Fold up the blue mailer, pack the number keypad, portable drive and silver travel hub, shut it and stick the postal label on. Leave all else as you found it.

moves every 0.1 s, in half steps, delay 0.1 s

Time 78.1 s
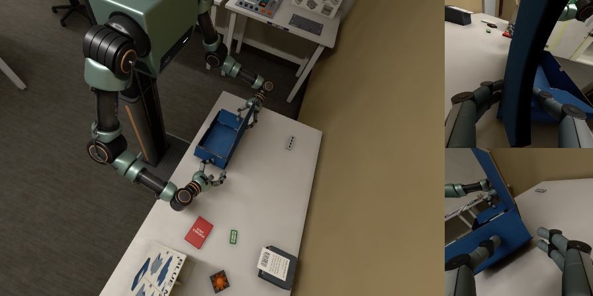C560 R525715349559533574562539432060t500461645i512538647m488538647e424669341 L559721418449540424414478546043t500527645i512470646m488464646e517671485

R521512576526520557500
R513516566517528548500
R506516550501530537500t500505500i500497500m500497500
R499514533487528526500t500510499i500493499m500493499
R498510520483524519500t500518497i500487498m500487498
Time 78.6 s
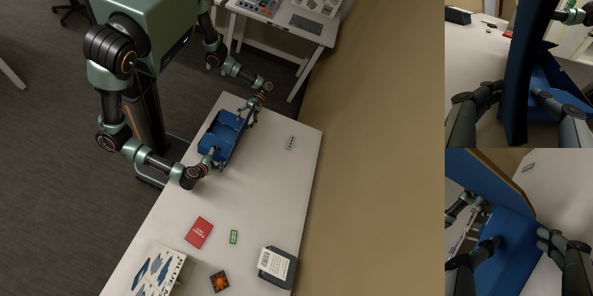C560 R528719365558550564520568429055t500463645i512535647m488535647e423674358 L559721418449540424414478546043t500527645i512470646m488464646e517671485

R497510511483520515500t500520496i500485497m500485497
R495512507484518509500
R493514509487518505500t500507498i500494499m500495499
R493514509489518504500t500500501i500500501m500501500
R492514507490516503500t500496501i500504501m500504501
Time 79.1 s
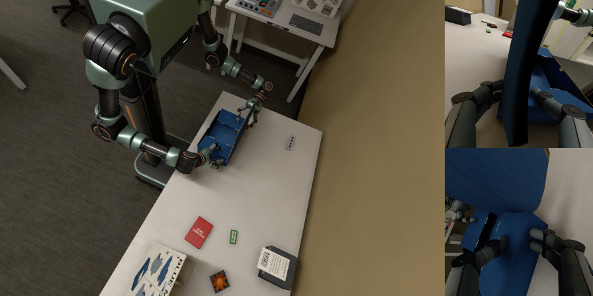C560 R528721367564562546501559419034t500475643i512525645m488525645e417673368 L559721418449540424414478546043t500527645i512470646m488464646e517671485

R494512506495510503500
Rm500503501
hold
hold
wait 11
R498506501488502495500
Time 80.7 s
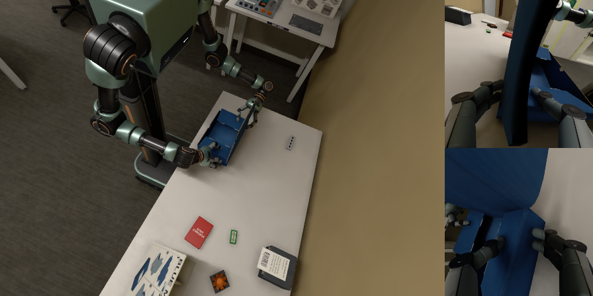C560 R527722367565563542496558418042t500470644i512529646m488529646e416673371 L559721418449540424414478546043t500527645i512470646m488464646e517671485

R497506502479506492500
R496506505475508489500
R496508505474508487500
R498510504475508485500
R497510502474508480500t500504500i500496500m500496500
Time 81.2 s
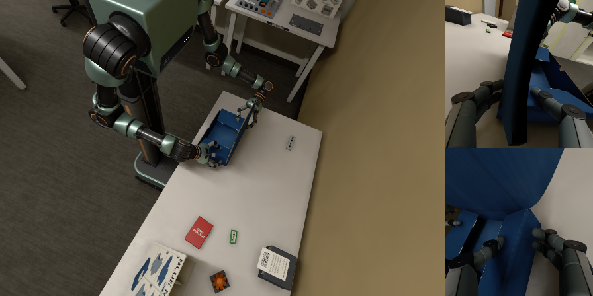C560 R527723367574563526496542410042t500470644i512529646m488529646e411671384 L559721418449540424414478546043t500527645i512470646m488464646e517671484

R497510502475508477500t500505500
R496510500477510476500t500506500i500495500m500495500
R496510500477512476500t500507499i500495499m500495499
R495510499478510478500t500509498i500494499m500494499
R496510498486506487500t500509498i500494499m500494499
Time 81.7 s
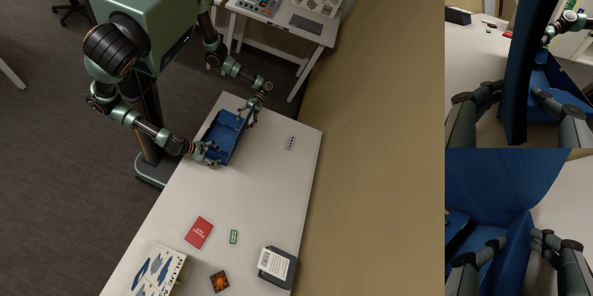C560 R526724367587549506494524403033t500474644i512524645m488523645e408667394 L559721418449540424414478546043t500527645i512470646m488464646e517671484

R499508498495504496500t500510498i500494499m500495499
Rt500510498i500494499m500494499
Rt500511497i500494499m500494499
R500502496t500511497i500495499m500494499
Rt500511497i500494499m500494499
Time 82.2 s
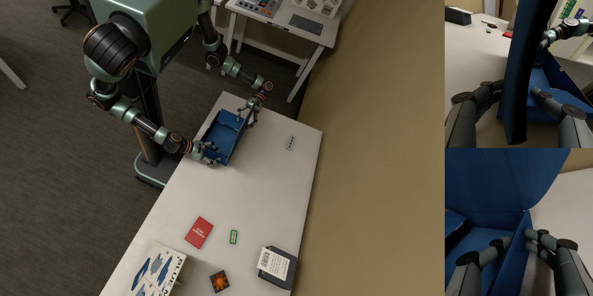C560 R526725367589546503492521403019t500480644i512516644m488517644e408666396 L559721418449540424414478546043t500527645i512470646m488464646e517672484

Rt500512496i500493498m500493498
Rt500513496m500493498
R500502496t500514495i500492498m500492498
Rt500515495i500492498m500491498
Rt500516494i500491498m500490497
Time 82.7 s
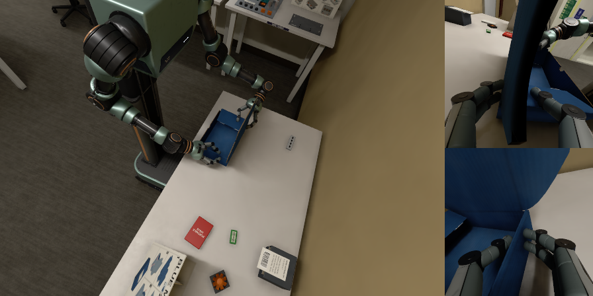C560 R526725367589546503492521403015t500482644i512514644m488514645e408666395 L559721418449540424414478546043t500527645i512470646m488464646e517672484

Rt500518493i500490497m500489496
Rt500519492i500489496m500489496
Rt500520492i500489496m500488496
Rt500521491i500488495m500487495
R500508496i500487495
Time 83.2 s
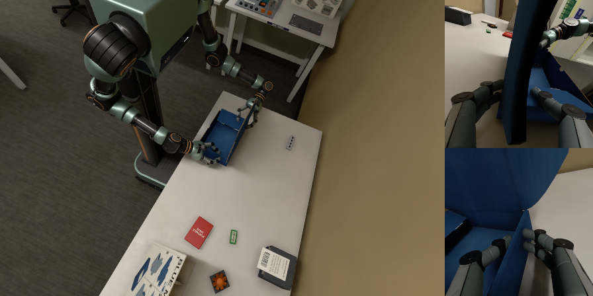C560 R526725367589546502492521403014t500483644i512513645m488513645e408666395 L559721418449540424414478546043t500527645i512470646m488464646e517671484

R500516496t500522490m500486494
R500522496
R498526497
hold
hold
